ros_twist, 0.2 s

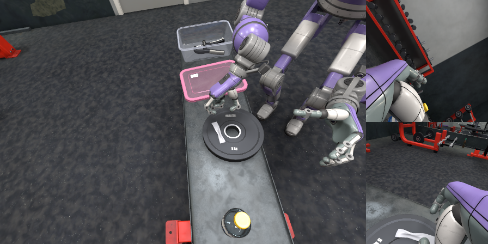R 532 -127 556, 27 32 -91, 76 -65 0, 29, tips 16 16 107, 16 77 107, 6 44 75, -10 40 66. L 547 112 705, 80 -57 17, -57 -82 -3, 96, tips 15 12 123, 21 -106 124, 4 -106 125, -13 -107 122. Camera 851 58 1081, -33 -44 -84, -67 74 -12

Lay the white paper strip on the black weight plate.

right_twist: {linear: {x: -0.096, y: -0.014, z: 0.054}, angular: {x: 0.00, y: 0.00, z: 0.00}}
right_gripper: {position: 0.029}
right_thumb: {thumb_x: 0.000, thumb_y: 0.000, thumb_z: 0.000}
right_index: {index_x: 0.000, index_y: 0.000, index_z: 0.000}
right_middle: {middle_x: 0.000, middle_y: 0.000, middle_z: 0.000}
right_ring: {ring_x: 0.000, ring_y: 0.000, ring_z: 0.000}
left_twist: {linear: {x: 0.000, y: 0.000, z: 0.000}, angular: {x: 0.00, y: 0.00, z: 0.00}}
left_gripper: {position: 0.096}
left_thumb: {thumb_x: 0.000, thumb_y: 0.000, thumb_z: 0.000}
left_index: {index_x: 0.000, index_y: 0.000, index_z: 0.000}
left_middle: {middle_x: 0.000, middle_y: 0.000, middle_z: 0.000}
left_ring: {ring_x: 0.000, ring_y: 0.000, ring_z: 0.000}
